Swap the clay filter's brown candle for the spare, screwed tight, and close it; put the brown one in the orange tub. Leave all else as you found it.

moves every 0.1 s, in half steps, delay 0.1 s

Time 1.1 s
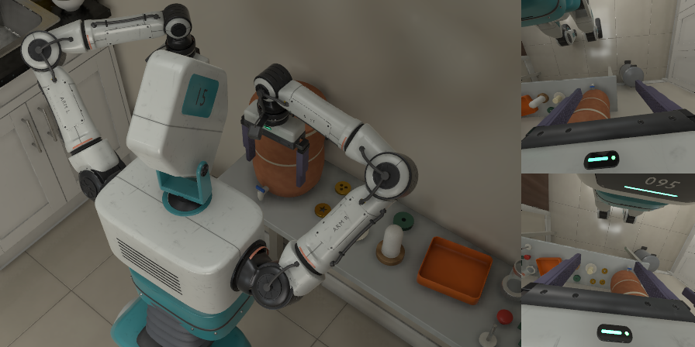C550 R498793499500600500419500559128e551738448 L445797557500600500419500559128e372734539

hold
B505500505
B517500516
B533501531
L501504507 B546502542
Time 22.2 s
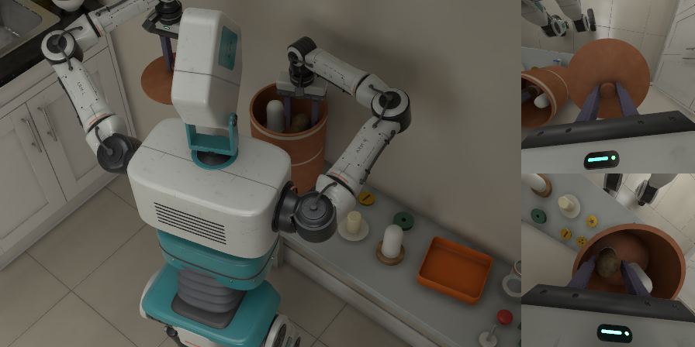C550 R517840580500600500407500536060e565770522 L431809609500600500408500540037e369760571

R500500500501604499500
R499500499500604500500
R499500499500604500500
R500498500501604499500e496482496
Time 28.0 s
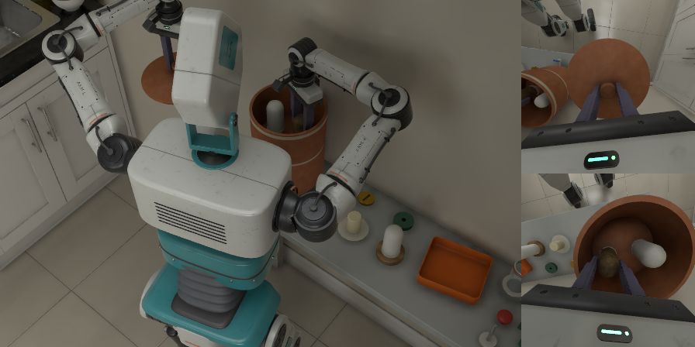C550 R517840580500600500442500581049e564768521 L431809609500600500408500540037e369760571

R497494497499394499500
R497494497499394499500
R499494499499394499500
R499494499499400499500
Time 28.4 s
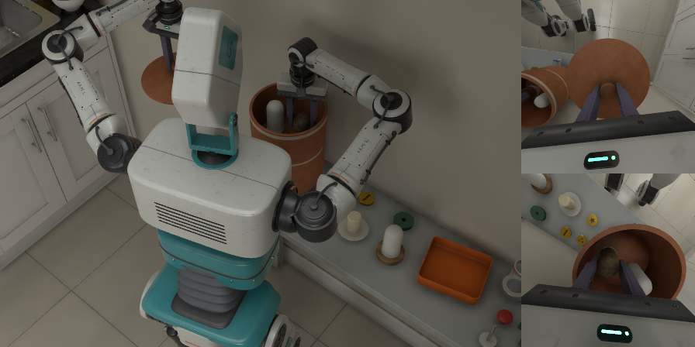C550 R517840580500600500401500514049e565771522 L431809609500600500408500540037e369760571

R499494499499438499500e496496501
hold
hold
R499494499499500499500
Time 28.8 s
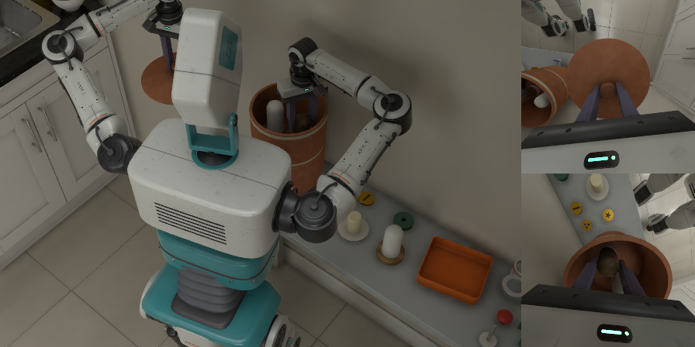C550 R517840580500600500406500467049e565772522 L431809609500600500408500540037e369760571

hold
R499494499499500499511
hold
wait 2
R501502496499508499500
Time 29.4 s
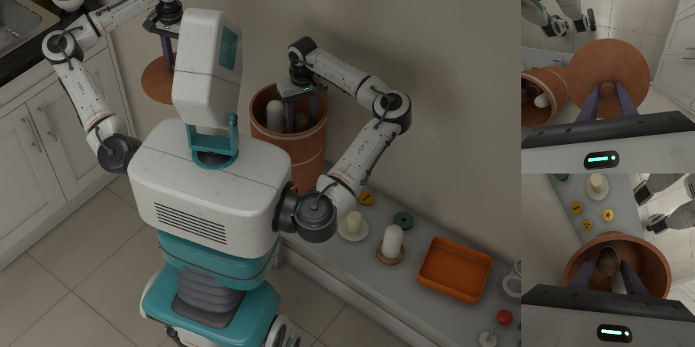C550 R516839580500600500406500467060e565771522 L431809609500600500408500540037e369760571

R503504497500546500500
R501502499500588500500
R501500499500606500500
R500500500500608500500
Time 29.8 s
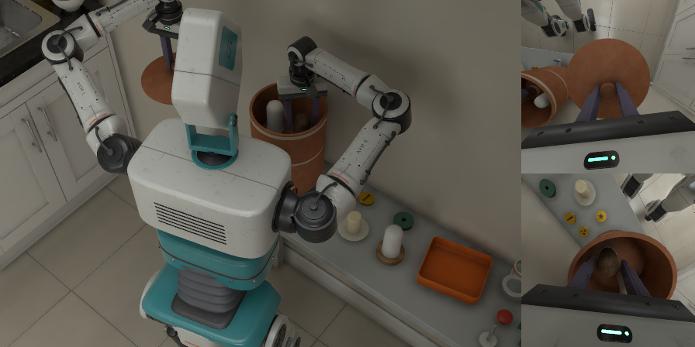C550 R517839580500600500400500501060e565770522 L431809609500600500408500540037e369760571

R501500499500608500500
R501500499500608500500e494478497
R499500499501610499500
R499500499501610499500
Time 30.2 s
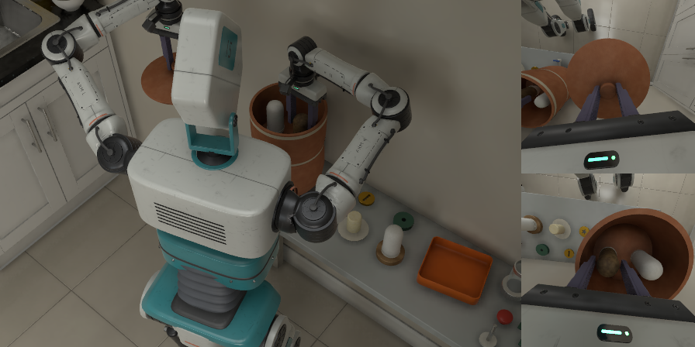C550 R517839580501600500441501581060e563766522 L431809609500600500408500540037e369760571

R499500499500608500500
R501500499501608501500
R500498500501608501500
R501500499500608500500
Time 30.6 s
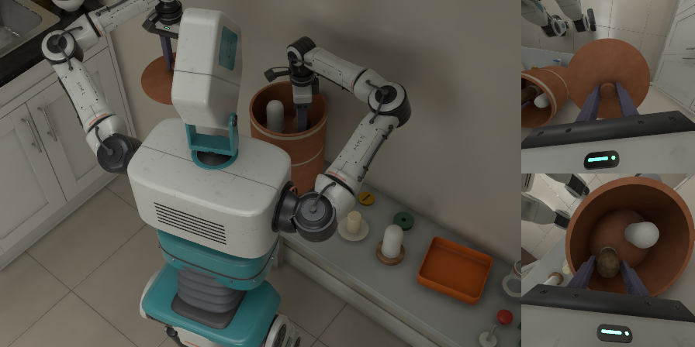C550 R517839580501600500510500599060e563764521 L431809609500600500408500540037e369760571

R501500499500610500500e490478499
R500500500501610499500
R499498499501608499500
R499498499500608500500
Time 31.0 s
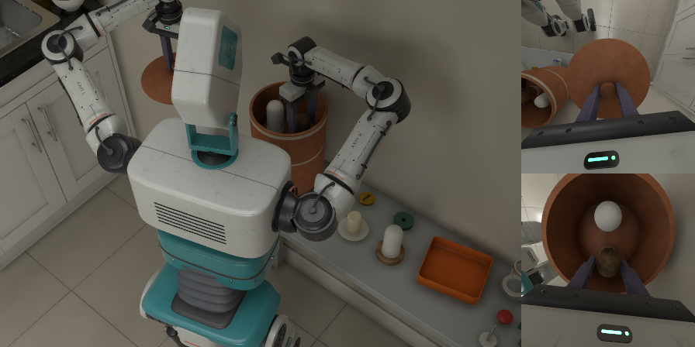C550 R517840580501600500581500559060e561760521 L431809609500600500408500540037e369760571

R501500499500608500500
R500500500501608499500e487476496
R499500499501610499500
R500500500500610500500
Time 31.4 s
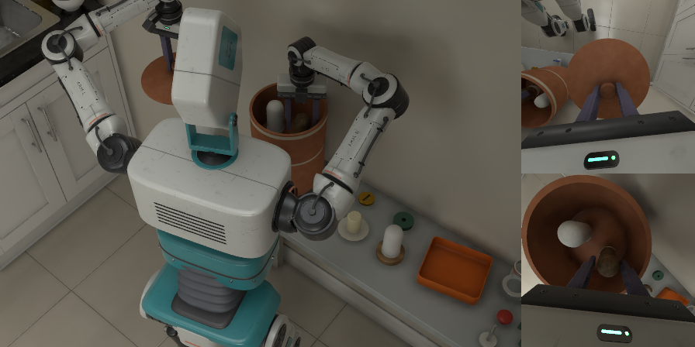C550 R517840580501600500598499480060e559756520 L431809609500600500408500540037e369760571

R501500499500608500500e483474494
R501500499501600499500
R499498499501562499500
R500498500500522500500
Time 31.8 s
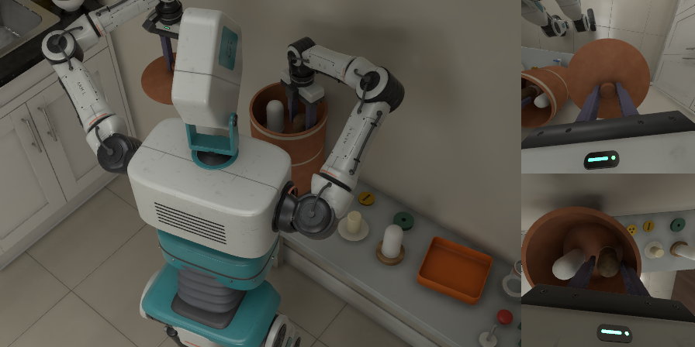C550 R517840580501600500553499415060e555751519 L431809609500600500408500540037e369760571

R501500499
hold
R500500500500498500460
R500500500500498500460
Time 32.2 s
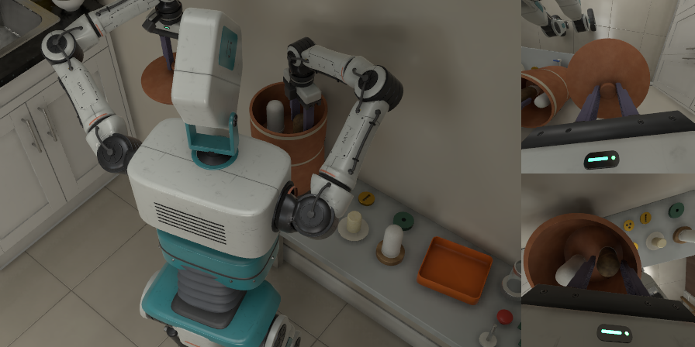C550 R517840580501600500544499410060e555750519 L431809609500600500408500540037e369760571

R500500500500500500460
R501498499500500500460
R500498500500500500490
R500498500500500500490
R500498500500492500490
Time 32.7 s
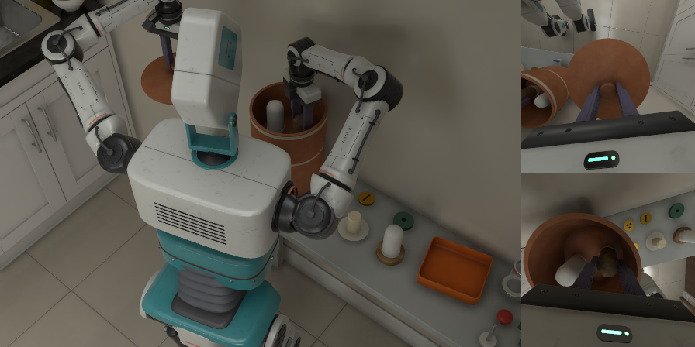C550 R517840580501600499545499411049e555750519 L431809609500600500408500540037e369760571

R500498500500454500500
R500498500500414500500
R500496500500396500500
R500496500499392501500
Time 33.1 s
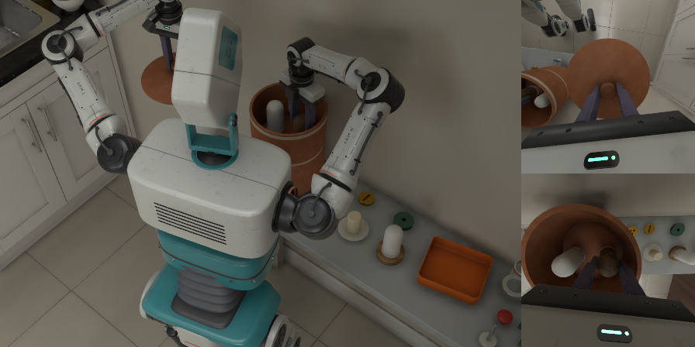C550 R517840580501600500579499439049e558754520 L431809609500600500408500540037e369760571

R500496500499392501500
R500494500499392501500e510516501
R499494501499392501500
R497494500499392501500
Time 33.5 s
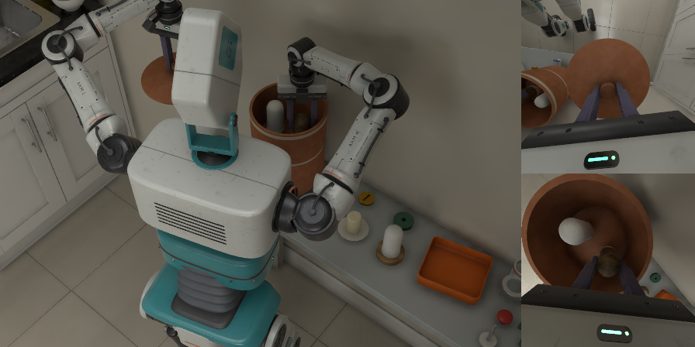C550 R517840580501600500600499506049e560757520 L431809609500600500408500540037e369760571

R497494500500392503500
R497494500499392501500
R497494500499392501500e506514503
R497494500499392501500
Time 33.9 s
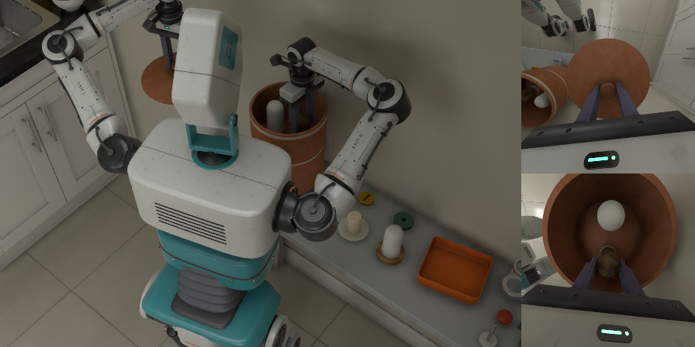C550 R517840580501600500563499578049e562762521 L431809609500600500408500540037e369760571

R497494500499392501500
R496494499499392501500
R496494499497392503500
R496494499496392501500e500510503
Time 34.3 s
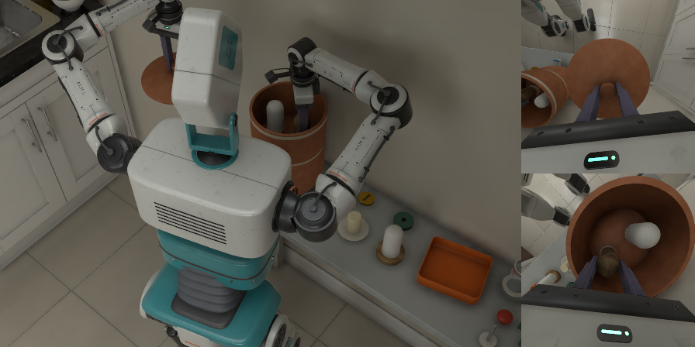C550 R517840580501600501486499599049e564766521 L431809609500600500408500540037e369760571

R497494497497392500500
R497494497497390500500
R497492497497390500500
R497492497499392499500
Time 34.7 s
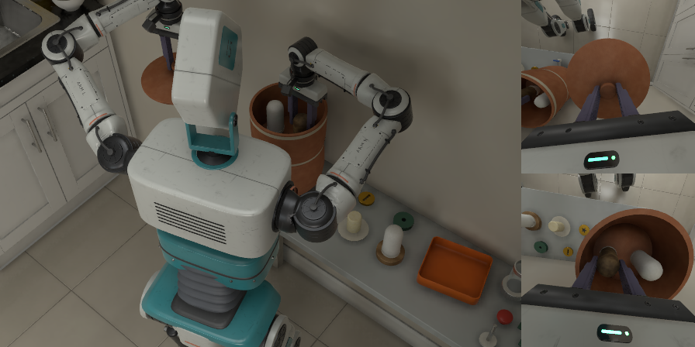C550 R517839580500600501417500556049e565769521 L431809609500600500408500540037e369760571

R497492497499392499500e497502503
R499490496499400499500
R500492497499438499500
R501500499499478499500
